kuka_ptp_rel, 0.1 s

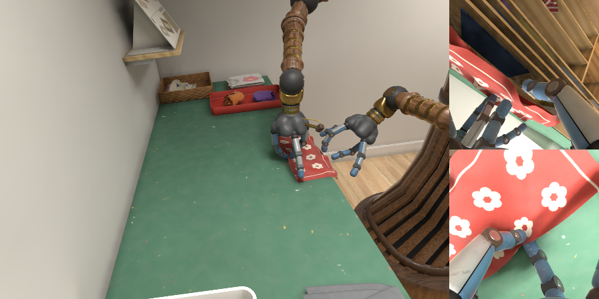R joints 18 68 -115 82 68 -64 73, 628 10 20, 2 0 -100, 100 3 2, 0, tips 0 -9 178, 141 0 160, 1 10 178, -140 0 160. L joints 63 29 -144 109 -28 -82 90, 456 2 -6, 71 2 -71, -71 -1 -71, 35, tips 0 10 179, 139 0 161, 0 -45 179, -140 0 160. Torso joints 481. Base. Camera 867 926 644, 0 -85 -52, -99 7 -10

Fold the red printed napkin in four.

R: PTP_REL {A1 -0.03, A2 0.03, A3 0.14, A4 -0.26, A5 0.15, A6 -0.03, A7 -0.31}
L: GRIP(34.8)
